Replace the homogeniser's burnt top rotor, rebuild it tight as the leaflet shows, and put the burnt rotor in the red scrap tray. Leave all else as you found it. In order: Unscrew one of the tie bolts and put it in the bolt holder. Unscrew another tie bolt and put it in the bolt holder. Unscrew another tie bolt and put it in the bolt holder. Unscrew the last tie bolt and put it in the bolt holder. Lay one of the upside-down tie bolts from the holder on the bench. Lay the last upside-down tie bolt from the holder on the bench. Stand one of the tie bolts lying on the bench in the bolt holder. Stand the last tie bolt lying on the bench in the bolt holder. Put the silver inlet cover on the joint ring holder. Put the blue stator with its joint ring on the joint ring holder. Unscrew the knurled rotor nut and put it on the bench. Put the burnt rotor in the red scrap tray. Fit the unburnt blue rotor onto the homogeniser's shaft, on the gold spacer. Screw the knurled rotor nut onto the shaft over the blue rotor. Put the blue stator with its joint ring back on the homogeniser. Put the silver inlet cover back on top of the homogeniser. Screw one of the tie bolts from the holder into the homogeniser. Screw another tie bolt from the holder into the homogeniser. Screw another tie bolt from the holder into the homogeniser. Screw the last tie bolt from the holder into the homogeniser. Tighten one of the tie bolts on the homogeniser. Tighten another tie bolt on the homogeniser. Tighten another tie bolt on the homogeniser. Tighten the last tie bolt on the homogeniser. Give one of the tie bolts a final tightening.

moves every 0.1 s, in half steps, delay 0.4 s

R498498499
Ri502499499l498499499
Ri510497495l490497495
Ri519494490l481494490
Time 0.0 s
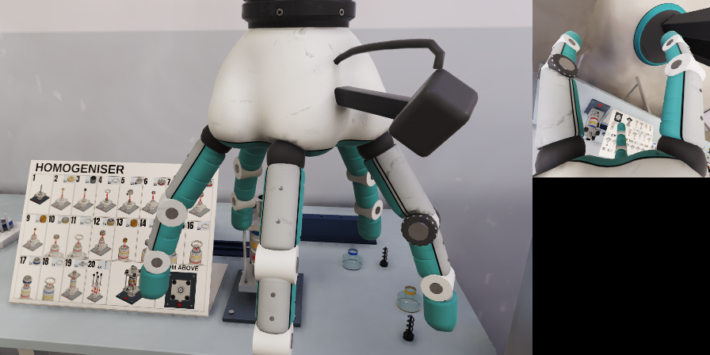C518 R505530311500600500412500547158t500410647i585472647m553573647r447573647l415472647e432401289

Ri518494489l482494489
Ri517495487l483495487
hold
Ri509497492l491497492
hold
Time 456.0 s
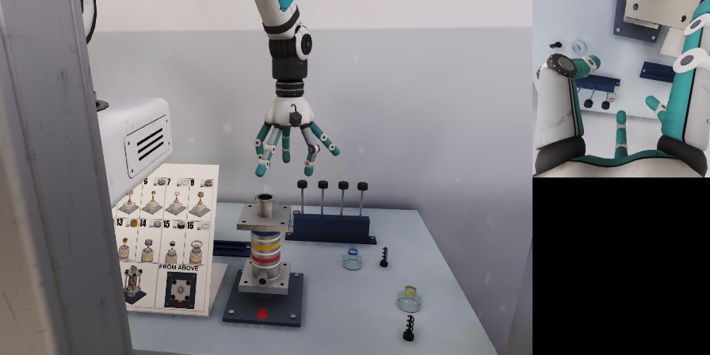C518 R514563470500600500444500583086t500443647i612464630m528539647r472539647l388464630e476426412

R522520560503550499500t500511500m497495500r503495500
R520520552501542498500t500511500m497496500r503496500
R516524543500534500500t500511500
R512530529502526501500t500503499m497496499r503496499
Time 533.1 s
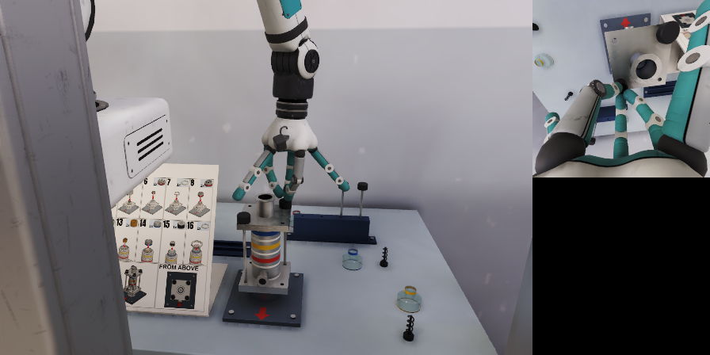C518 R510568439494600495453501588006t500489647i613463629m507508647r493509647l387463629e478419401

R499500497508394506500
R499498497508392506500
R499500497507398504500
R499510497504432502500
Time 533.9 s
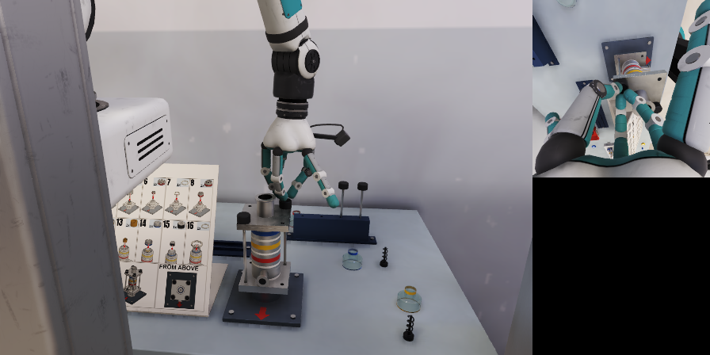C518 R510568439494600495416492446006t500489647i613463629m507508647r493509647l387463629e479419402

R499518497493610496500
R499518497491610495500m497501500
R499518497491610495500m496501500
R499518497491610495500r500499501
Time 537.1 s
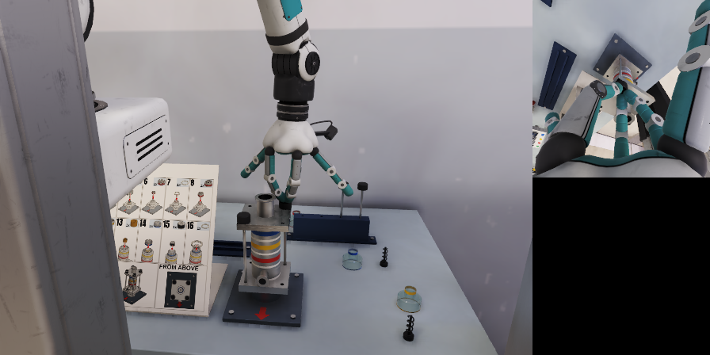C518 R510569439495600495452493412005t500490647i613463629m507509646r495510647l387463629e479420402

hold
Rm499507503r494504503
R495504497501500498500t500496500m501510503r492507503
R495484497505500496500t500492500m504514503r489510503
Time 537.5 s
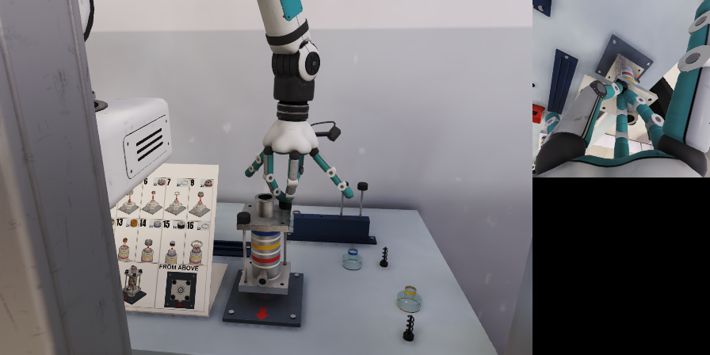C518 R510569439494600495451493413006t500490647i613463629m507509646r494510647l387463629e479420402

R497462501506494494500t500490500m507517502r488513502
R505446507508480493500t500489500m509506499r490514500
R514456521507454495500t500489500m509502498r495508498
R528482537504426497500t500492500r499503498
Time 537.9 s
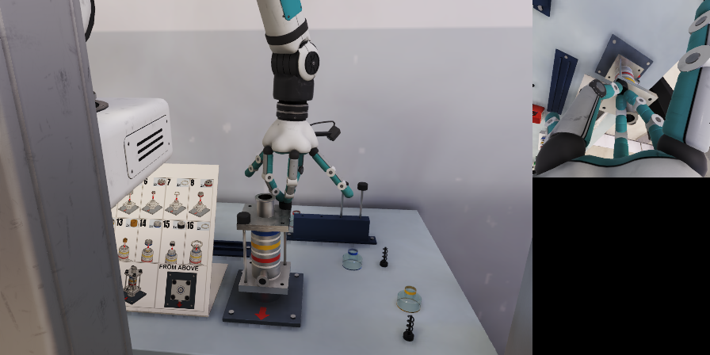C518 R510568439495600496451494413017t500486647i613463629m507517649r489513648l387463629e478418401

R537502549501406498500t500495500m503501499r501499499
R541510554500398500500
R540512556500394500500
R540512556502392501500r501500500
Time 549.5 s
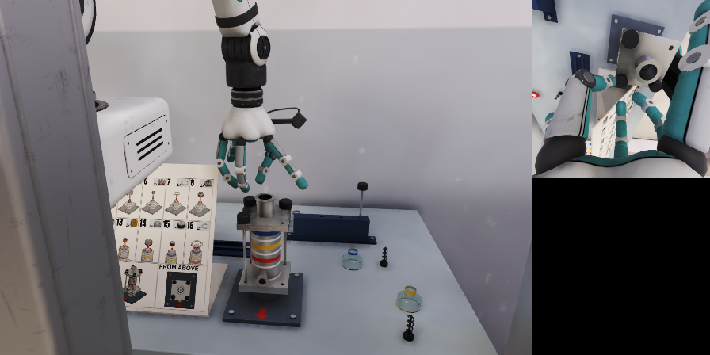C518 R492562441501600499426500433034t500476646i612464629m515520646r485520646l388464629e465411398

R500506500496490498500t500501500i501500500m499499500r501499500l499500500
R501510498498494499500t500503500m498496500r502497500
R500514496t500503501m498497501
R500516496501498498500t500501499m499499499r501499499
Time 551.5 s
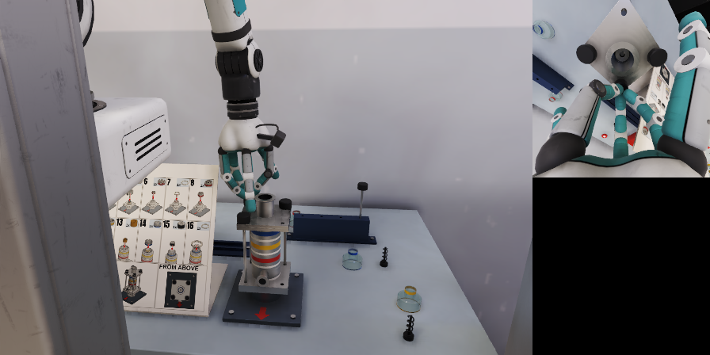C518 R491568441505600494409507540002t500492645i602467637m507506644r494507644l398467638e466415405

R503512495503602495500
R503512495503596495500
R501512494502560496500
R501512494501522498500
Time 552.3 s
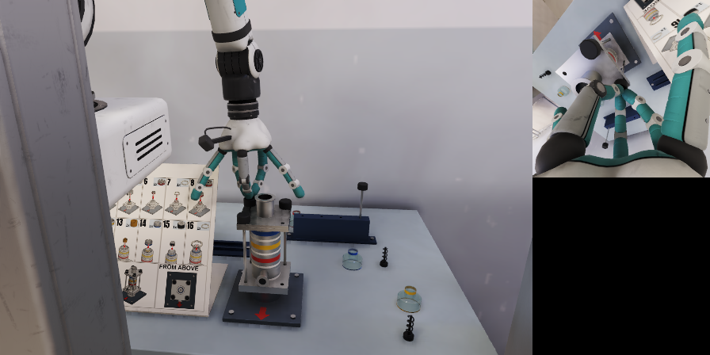C518 R491568442505600494512505599001t500492645i601467638m507506644r493506644l398467638e466415405

R500490496496460503500
R501494498497422505500
R499498497496404507500
R501498498494400506500
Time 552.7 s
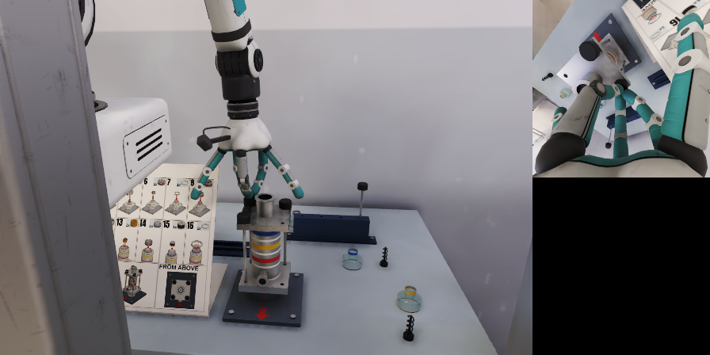C518 R491568441505600494512506599003t500492645i601467638m507507645r493508645l398467638e466415404

R501498498495398504500
R499498497497398505500
R499498497496400507500
R501498498494400506500
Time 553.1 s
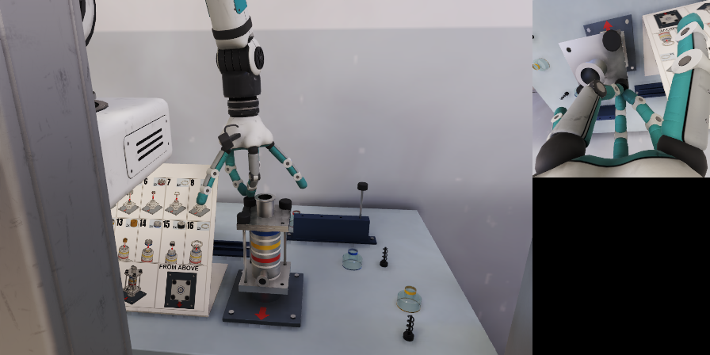C518 R491567441505600494450508586003t500492645i601467638m507507646r493508645l398467638e466414403

R501500498494400506500
R499500497494400506500
R499500497495400504500
R501498498497398505500
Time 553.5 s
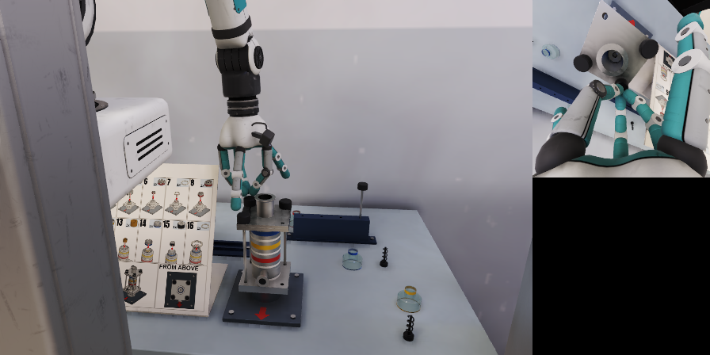C518 R491567441505600494408506538003t500492645i601467638m507507646r493508645l398467638e466414403

R501498498496398507500
R500500496494406506500
R499512497496442503500
R501522498499486502500
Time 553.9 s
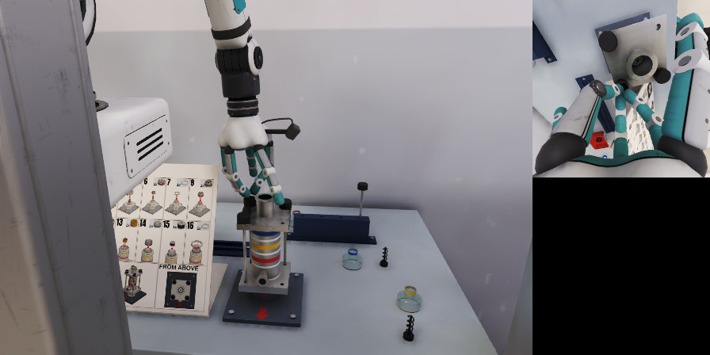C518 R491567441505600494410502456003t500492645i601467638m507507646r493508645l398467638e466414403

R501518498503538499500
R501516498505580496500
R501516498506600494500
R501516498504602493500
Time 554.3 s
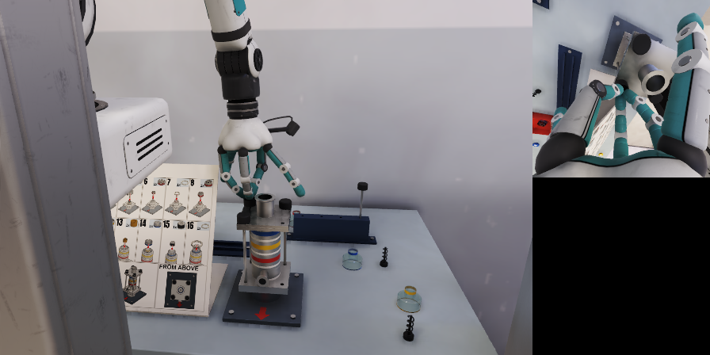C518 R491568441505600494437498422002t500493644i601467638m507507645r493507644l398467638e466415405

R501516498504602493500
R501516498506604494500
R502516496506604494500
R502514496505604496500
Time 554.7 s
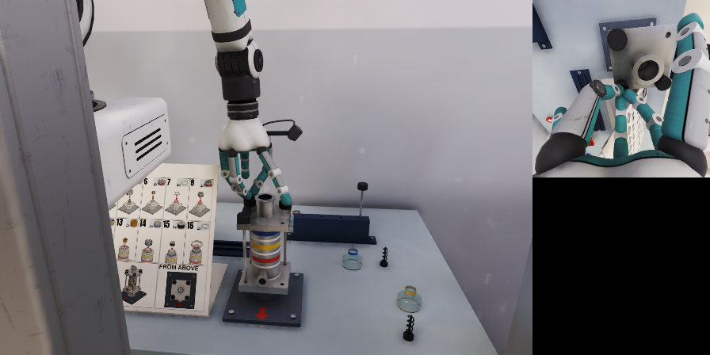C518 R491568441505600494403504475002t500492645i601467638m507506645r494507644l398467638e466415405

R502514496505604496500
R502514496503604495500
R502514496503602495500
R502514496504602493500
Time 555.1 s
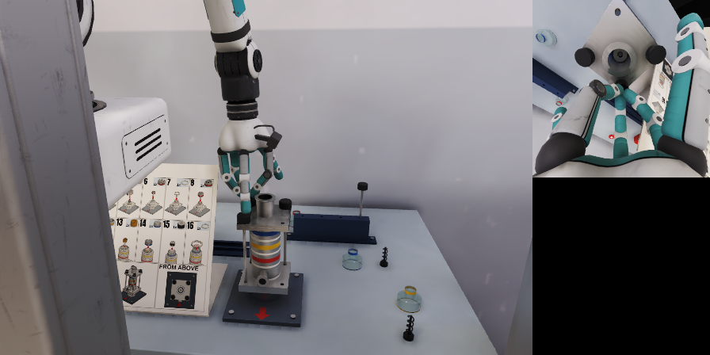C518 R491569441505600495412507548001t500492645i601467638m507505644r494506644l398467638e466415405

R500514496506604494500
R500514496505598496500
R500514496502562496500
R500514496501524498500
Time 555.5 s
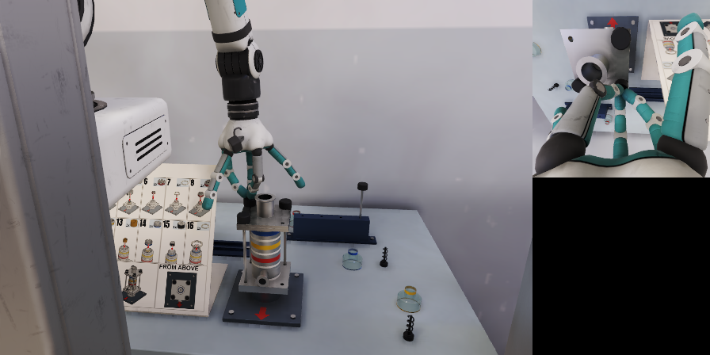C518 R491569441505600494468507595001t500492645i601467638m507505644r494506644l398467638e466415405

R499514497500506500500
hold
R499512497
R499502497
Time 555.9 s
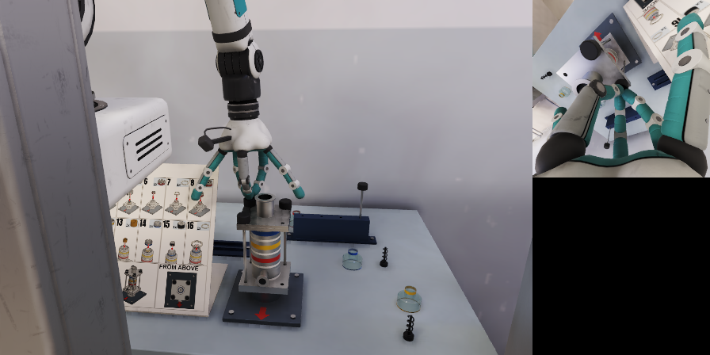C518 R491569441505600494513505599001t500492644i601467638m506505644r493506644l398467638e466415405

R499490497500494500500
R499490497498460504500
R500492496495422504500
R500498496494404506500
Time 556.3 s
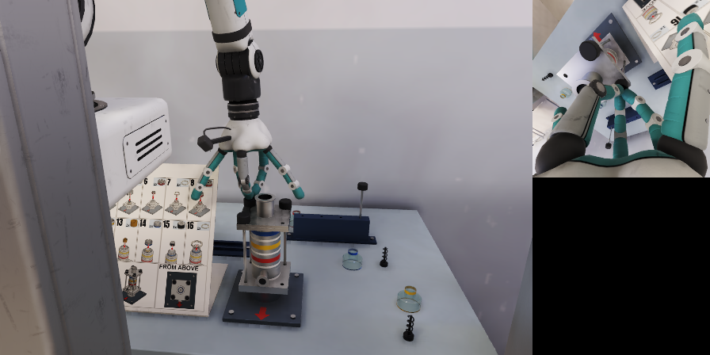C518 R491569441505600494514505599001t500492644i601467638m506505644r493506644l398467638e466415405

R499498497496400507500
R501498498496400507500
R501498498495400504500
R499500497495400504500
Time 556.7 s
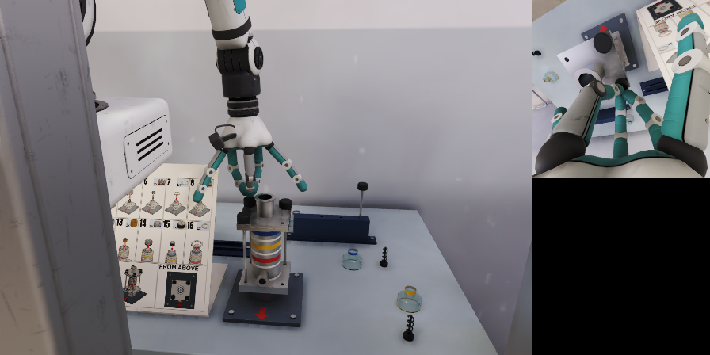C518 R491567441505600494476507597003t500492645i601467638m507507645r493508645l398467638e466414403

R499500497494398506500
R499498497494398506500
R501498498496400507500
R501498498496400507500
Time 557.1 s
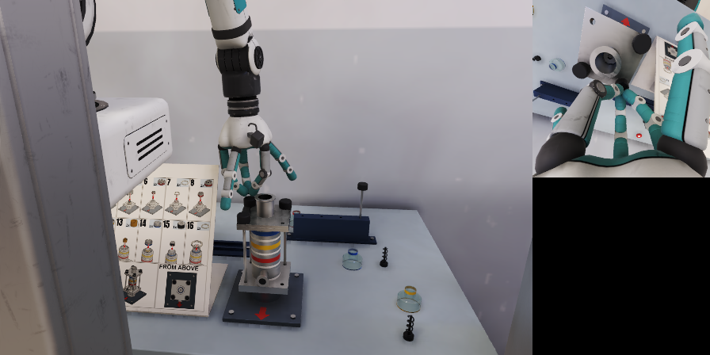C518 R491567441505600494412507546003t500492645i601467638m507507645r493508645l398467638e466414404

R502500496494400506500
R499500497494400506500
R499502497497406505500
R501512498498440504500
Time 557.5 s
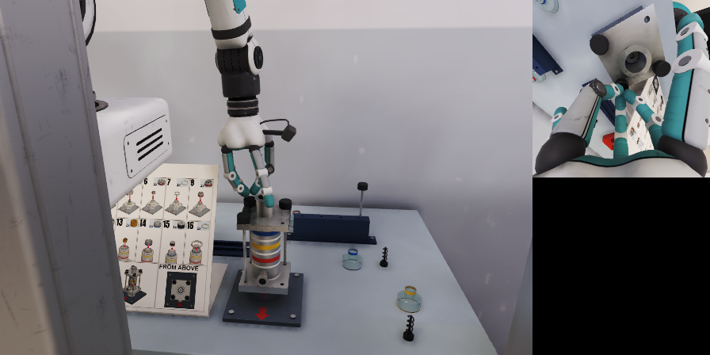C518 R491567441505600494402504483003t500492645i601467638m507507645r493508645l398467638e466414403

R502522496499484502500
R501518498501538498500
R499516497505580496500
R500516496506600494500
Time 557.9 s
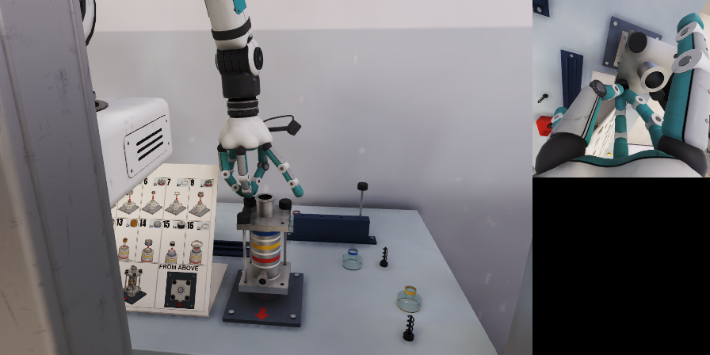C518 R491568441505600494437498422003t500492645i601467638m507507645r493508645l398467638e466415404

R502516496504604493500
R501516498503604495500
R501516498505604496500
R502516496506604494500
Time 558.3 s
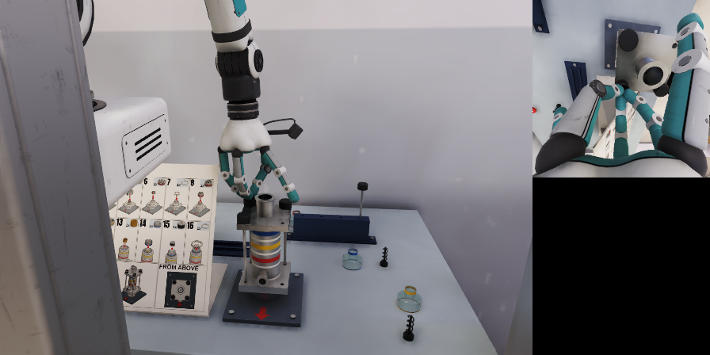C518 R491568441505600495409502458002t500492644i601467638m507506645r494507644l398467638e466415405

R500516496504602493500
R501516498503602495500
R502514496505604496500
R502514496506604494500
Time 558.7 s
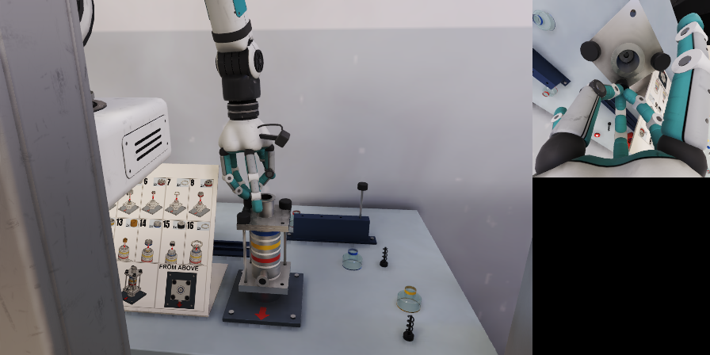C518 R491569441505600495403506522002t500492645i601467638m508505644r494506644l398467638e466415405

R500514496504604493500
R500514496503604495500
R500514496505596496500
R499514497504562497500
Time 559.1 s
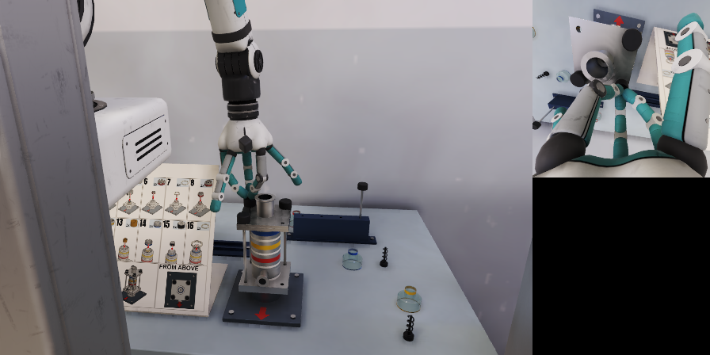C518 R491569441505600495452507587001t500492645i601467638m507505644r494506644l398467638e466415405

hold
R499514497500506500500
hold
hold
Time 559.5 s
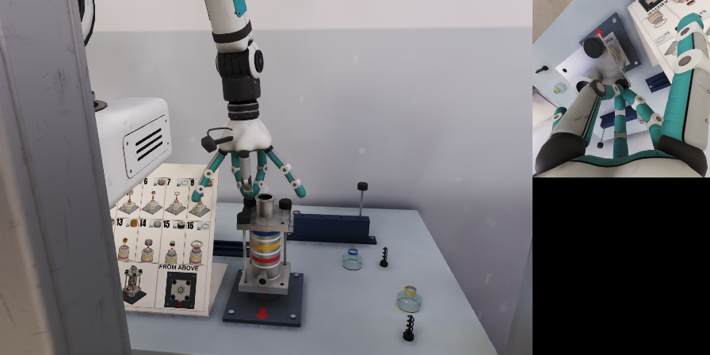C518 R492569441505600494509505599001t500492644i601467638m507505644r493506644l398467638e466415405

R499502497
R499490497499494502500
R499490497498460504500
R499492497495422504500
R499496497495404504500
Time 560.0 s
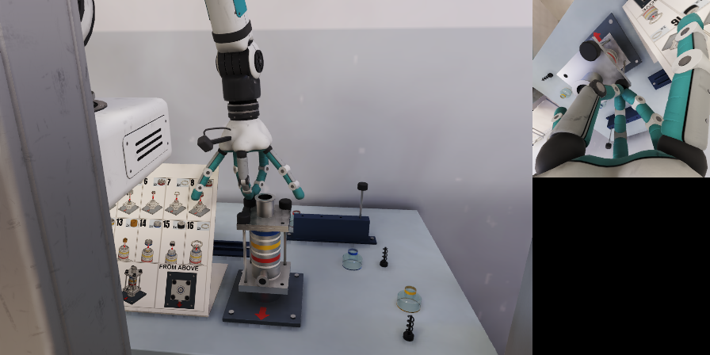C518 R491569441505600494514505599001t500492644i601467638m507505644r493506644l398467638e466415404

R501498498497400505500
R501500498496400507500
R502500496494400506500
R499498497494400506500
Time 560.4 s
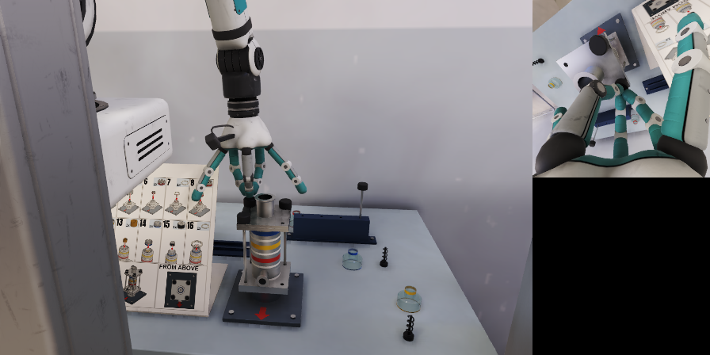C518 R491567441505600494485507599003t500492645i601467638m507507645r493508645l398467638e466415404

R499498497494398506500
R499498497494398506500
R501500498496400507500
R501500498496400507500
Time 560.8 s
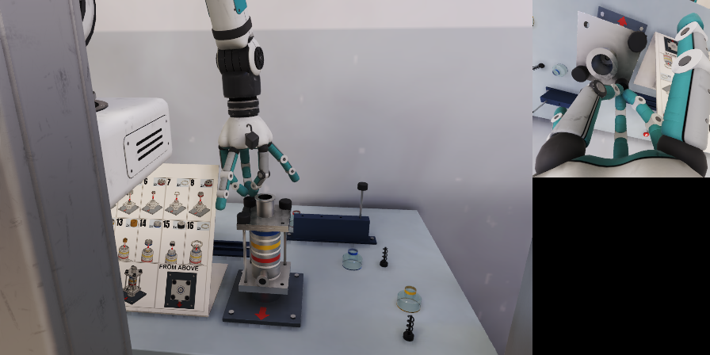C518 R491567441505600494416507555003t500492645i601467638m507507645r493508645l398467638e466414404

R501500498497400505500
R499498497495400504500
R499500497495406504500
R499512497497440505500
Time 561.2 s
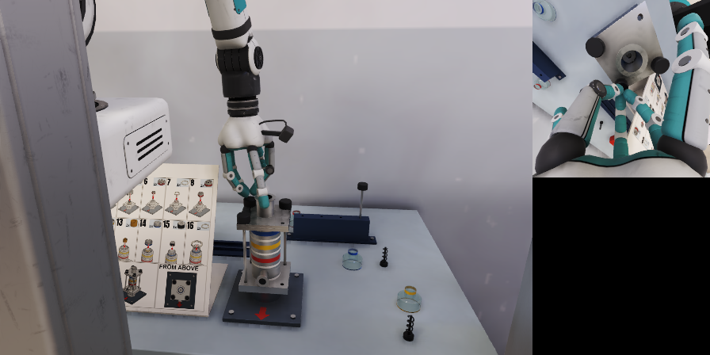C518 R491567441504600494402503483003t500492645i601467638m507507645r493508645l398467638e466415404

R501524498499484502500
R502518496502538496500
R502516496505580496500
R502516496505600496500
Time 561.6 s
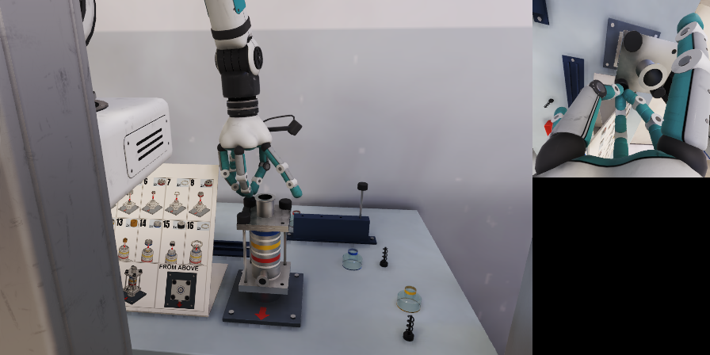C518 R491568441505600494435499424003t500492645i601467638m507507645r493508645l398467638e466415404

R502516496504604493500
R502516496504604493500
R502516496506604494500
R502516496505604496500
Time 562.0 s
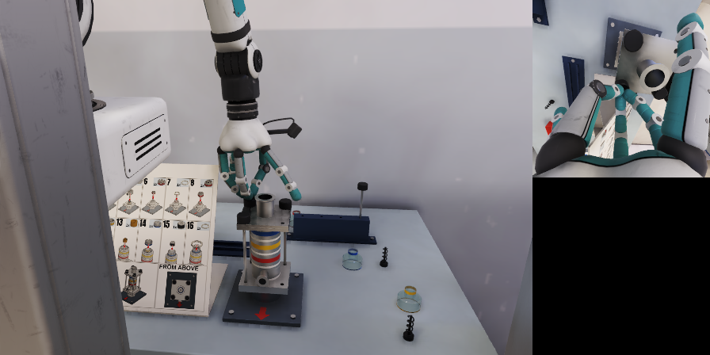C518 R491569441505600495414501449002t500492644i601467638m507506645r494507644l398467638e466415405

R502516496503602495500
R502516496503602495500
R500516496504604493500
R500516496506604494500
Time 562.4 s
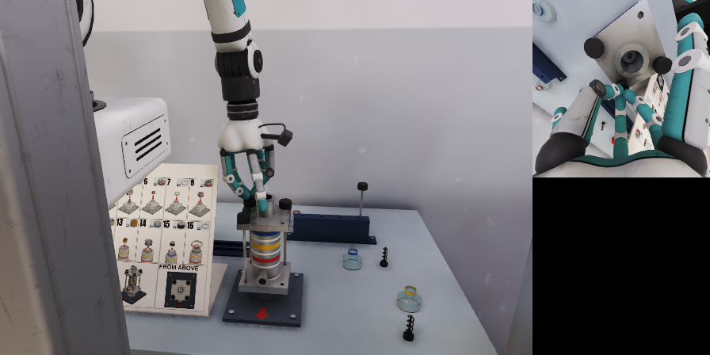C518 R491569441505600495403506522001t500492645i601467638m507506644r494506644l398467638e466415405

R500516496505604496500
R500514496505604496500
R500514496503596495500
R497516496502562496500
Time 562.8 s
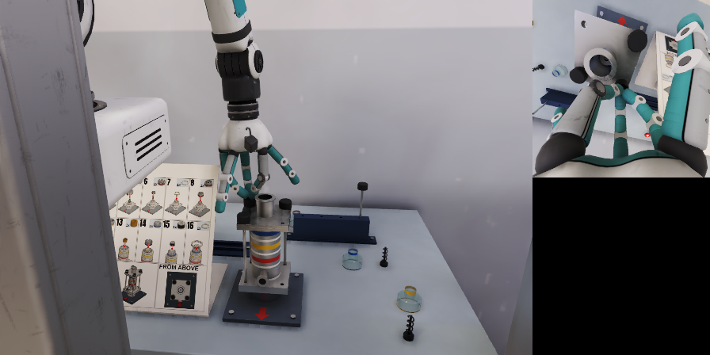C518 R491569441505600494436508577001t500492645i601467638m507505644r494506644l398467638e466416405

hold
R497514496500506500500
hold
hold
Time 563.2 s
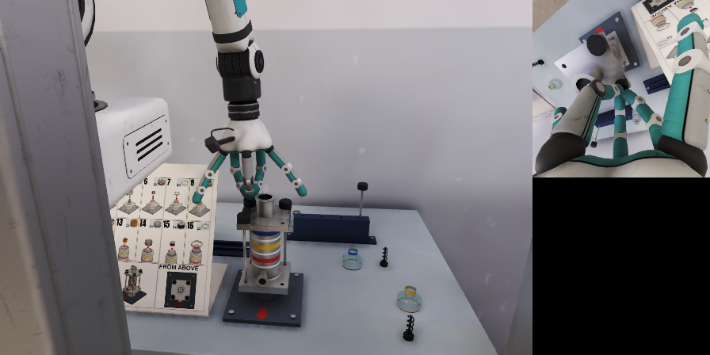C518 R492569441505600494503506600001t500492644i601467638m506505644r493506644l398467638e466416405

R497502496
R497490496499494502500
R499490497498460504500
R501492498497422505500
R502496496495404504500
